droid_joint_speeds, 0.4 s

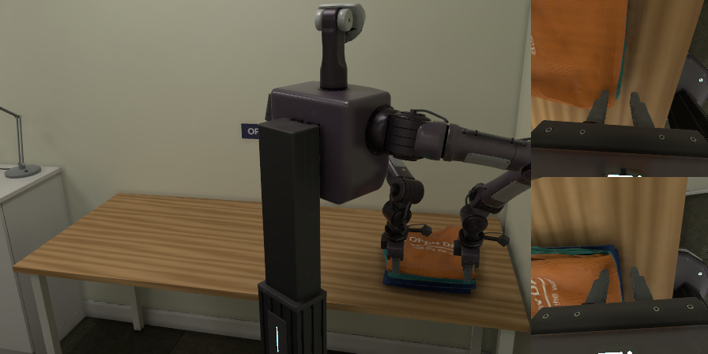R joints 77 59 -122 111 -36 -23 6, 395 -225 96, 21 14 -97, -80 -55 -25, 32. L joints 75 -15 -123 93 -74 -25 -32, 278 -53 97, 21 13 -97, -80 -54 -25, 32. Torso joints 850. Base. Camera -952 -973 938, 59 74 -33, 77 -63 -5

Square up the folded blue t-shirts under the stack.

[0.24, 0.00, 0.14, 0.15, -0.55, 0.13, 0.32, 0.71, 0.26, 0.21, 0.22, 0.34, -0.01, 0.22, 0.01, 0.71, -0.003, 0.000, 0.000, 0.000]
